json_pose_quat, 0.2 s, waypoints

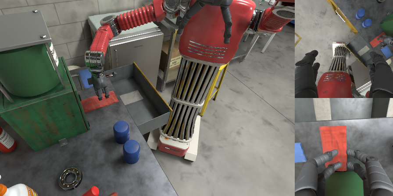R 474 -486 945, 0 0 -100, 72 69 0, 19, tips 18 -21 145, 18 13 144, -18 13 144, -18 -13 144. L 465 -76 1390, 0 0 -100, 0 -100 0, 126, tips 18 74 147, 18 -74 147, -18 -74 147, -18 74 147. Camera 1027 -123 1654, -65 -13 -75, -27 96 7
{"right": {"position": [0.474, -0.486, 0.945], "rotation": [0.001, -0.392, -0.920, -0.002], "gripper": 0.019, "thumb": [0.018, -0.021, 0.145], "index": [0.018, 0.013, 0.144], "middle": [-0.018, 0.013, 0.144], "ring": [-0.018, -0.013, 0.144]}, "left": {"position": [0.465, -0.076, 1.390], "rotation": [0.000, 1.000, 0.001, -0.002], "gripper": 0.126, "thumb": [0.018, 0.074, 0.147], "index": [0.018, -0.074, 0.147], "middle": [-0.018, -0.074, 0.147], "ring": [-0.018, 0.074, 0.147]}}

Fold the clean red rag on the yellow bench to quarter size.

{"right": {"position": [0.480, -0.491, 0.933], "rotation": [0.000, -0.392, -0.920, -0.002], "gripper": 0.030, "thumb": [0.018, -0.023, 0.147], "index": [0.018, 0.023, 0.147], "middle": [-0.018, 0.023, 0.147], "ring": [-0.018, -0.023, 0.147]}}
